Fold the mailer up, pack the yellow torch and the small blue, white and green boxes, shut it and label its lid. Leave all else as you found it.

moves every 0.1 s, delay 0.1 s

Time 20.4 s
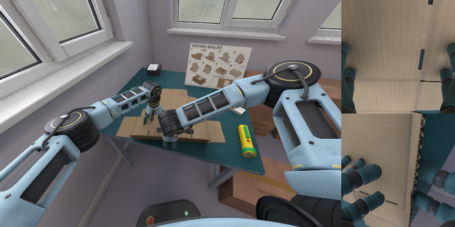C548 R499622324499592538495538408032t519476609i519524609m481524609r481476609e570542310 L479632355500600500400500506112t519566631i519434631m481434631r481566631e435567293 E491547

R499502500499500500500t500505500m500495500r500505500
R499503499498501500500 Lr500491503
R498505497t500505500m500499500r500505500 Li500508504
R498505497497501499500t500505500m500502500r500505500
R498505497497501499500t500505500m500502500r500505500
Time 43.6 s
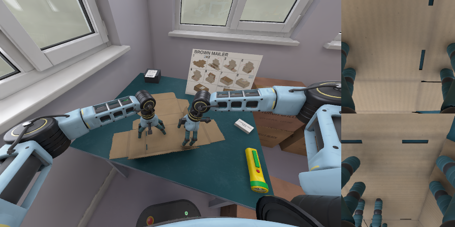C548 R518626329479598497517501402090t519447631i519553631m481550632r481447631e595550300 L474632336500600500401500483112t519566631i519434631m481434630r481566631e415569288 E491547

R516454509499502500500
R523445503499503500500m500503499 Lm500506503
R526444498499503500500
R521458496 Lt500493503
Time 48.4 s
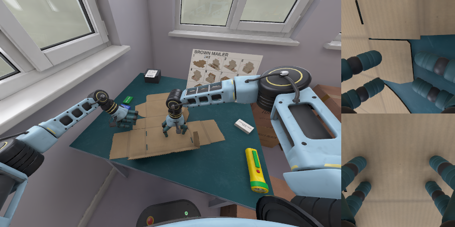C548 R505631337500600500401500483074t518455631i519545631m481545631r481455631e570546311 L448632348553585499415553501032t519524609i519476609m481476609r481524609e398576276 E491547

hold
Rm500503500
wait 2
R501511499
hold
R501512499i500503501
R501513499 Lt500501501
hold
Rm500503500 L500501501r500501501
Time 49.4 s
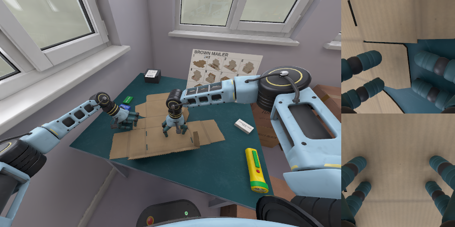C548 R505631337500600500401500483074t518455631i519545631m481545631r481455631e570546311 L448634348553585499415553501032t519524609i519476609m481476609r481524609e399577276 E491547

Rt501501501
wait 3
L501501501
L503501502r500502501
Ri500504500m500502500 L505501502
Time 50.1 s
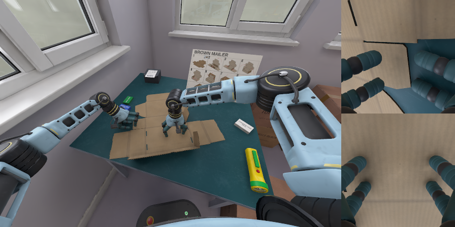C548 R505631337500600500402500483074t519455631i519545631m481546631r481455631e570547311 L448634348553585499415553500032t519524609i519476609m481476609r481524609e399577276 E491547

L507501503
L508501503
L508501503500501500500
Rm500501500 L508501503
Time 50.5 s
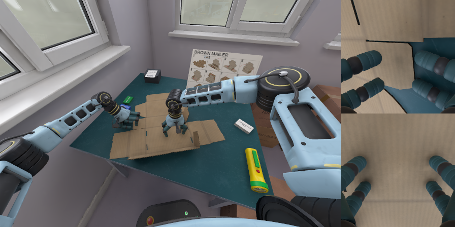C548 R505631337500600500402500483074t519455631i519545631m481546631r481455631e570547311 L450634349552585499415552500032t519524609i519476609m481476609r481525609e400577277 E491547

Rr500501500 L500501501500500500500t500501500
Rt500502500i500505501r500501500 L500501500
Lr500500501
hold
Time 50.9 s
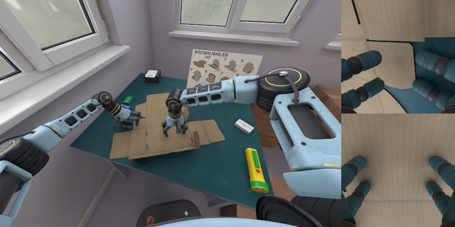C548 R505631337500600500402500483074t519455631i519545631m481546631r481455631e570547311 L450634349552585499415552500033t519525609i519476609m481476609r481525609e400577277 E491547

hold
Lt500499500
Lr500500501
Rm500500501 L503502501500501500500
L504502502500502500500
L505501502504503501500
Ri500505500 L505500501508505501500r500499501
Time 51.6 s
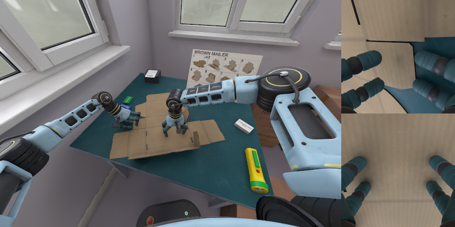C548 R505631337499600500401499483074t519455631i519545631m481546631r481455631e570547311 L450634349552586499414552502032t519524609i519476609m481476609r481525609e400577277 E491547

Rm500499500 L505500501514505500500
Rt500502501 L505499501519504499500r500498500
Ri500506500 L505498500522503498500r500497499
L505497500524503497500r500496498
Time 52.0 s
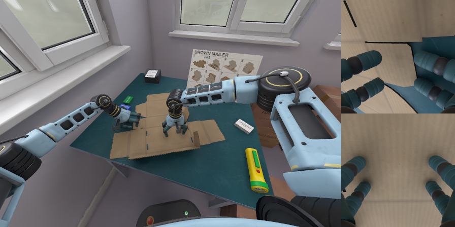C548 R505631337500600500401500483074t519454631i519544631m481545631r481454631e571547311 L451634349551585510414550512031t519523609i519476609m481476609r481527611e397577274 E491547

Rt500503501 L506497501521499497500t500502501r500495497
Ri500507500r500502501 L507497503516493496500
L509498504510486496500r500495497
L509499506505480496500t500502501r500495497
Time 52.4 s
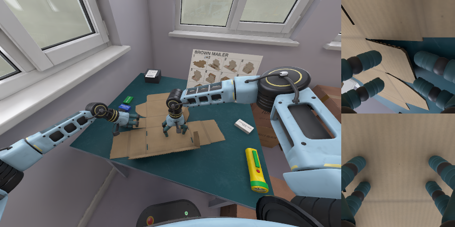C548 R505631337500600500401500483074t519454631i519544631m481545631r481454631e570547311 L451632350552579532415549518032t519524609i519476609m481476609r481525609e389579265 E491547

Rt500504500i500507500 L509500506501477496500
L507500506500476496500
Ri500508500r500502500 L506501506499478497500r500496499
L504501505499481498500
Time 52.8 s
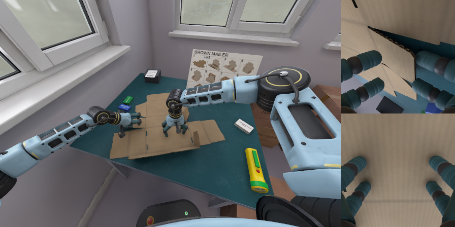C548 R505631337500600500401500483074t519455631i519545631m481546631r481455631e570547311 L452632352545577545414551498033t519525609i519476609m481476609r481524608e388579263 E491547

L502501504498483499500
Rt500503501 L501501504498485499500t500501501
L500500504498485499500r500497500
Rm500498500r500501501 L499500503498486499500r500498500
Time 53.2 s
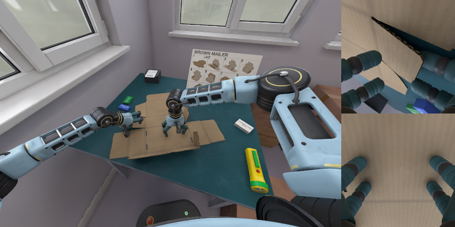C548 R505631337500600500401500483074t519455631i519545631m481546631r481455631e570547311 L452632353537578551417552481033t519525609i519476609m481476609r481523608e388579263 E491547

L498500503498486500500
Rm500497500 L497500503498486501500
Rt500502501m500497501 L500497504494489500500t500499500r500501501
L505492504489494498500r500503501
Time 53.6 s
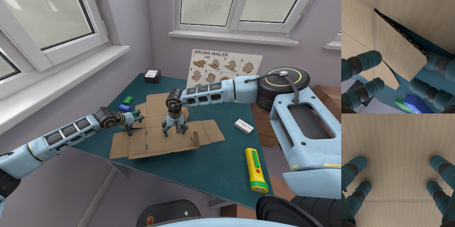C548 R505631337500600500401500483074t519455631i519545631m481546631r481455631e570546311 L451632353529579554421551467034t519525610i519476609m481476609r481521608e388580264 E491547

L511488503485503497500
Rm500497501 L516486502484511497500t500499499
L519488501485517499500
Ri500506500 L520489500487521500500
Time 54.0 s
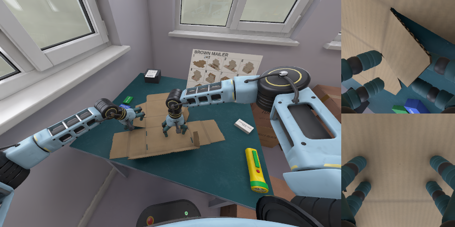C548 R505631337500600500401500483075t519455631i519546631m481546631r481455631e570546311 L454629354532585541421548462033t519525610i519476609m481476609r481524609e392579268 E491547

Rt500503500 L520491500488522502500t500499499
Rm500497500 L521492500488522503500t500498499
L524493501488520505500
L528494501487517508500
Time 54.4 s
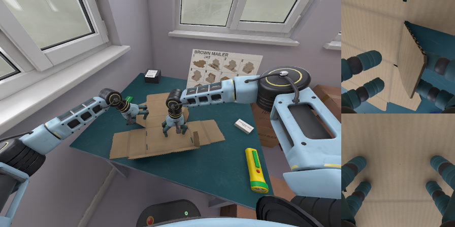C548 R505631337500600500401500483075t519455631i519546631m481546631r481455631e570546311 L460626353538590520413542476033t519524609i519476609m481476609r481524609e399576276 E491547

Ri500505500 L534496503489512511500
L541499506493507512500
Rm500496501 L544509507496503509500
Ri500504501 L544519508499500506500
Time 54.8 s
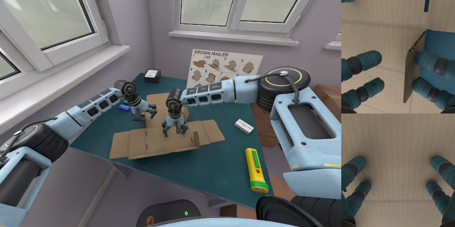C548 R505631337500600500401500483075t519455631i519546631m481546631r481455631e570546311 L471625354530595505406530484032t519524609i519476609m481476609r481524609e412573286 E491547

L536526506
L526527505t500500501
L511514502t500501501
Ri500503500 L496496500
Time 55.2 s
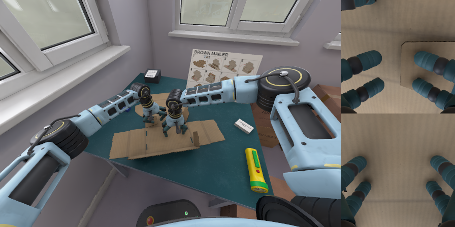C548 R504631337500600500401500483075t519455631i519546631m481546631r481455631e570546311 L481632356526596504405527484032t519523609i519476609m481476609r481525609e424574290 E491547

Rm500495500 L479481497r500499500
L465473495
L460464494500500497500
Ri500502500 L462454494500500495500
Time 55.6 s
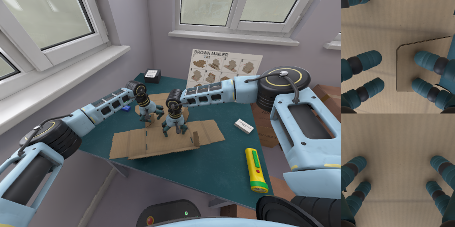C548 R505631337500600500401500483075t519455631i519546631m481546631r481455631e570546311 L474625354527596505405527484032t519524609i519476609m481476609r481524609e417572288 E491547

L473458496500500494500
L484472498
hold
hold
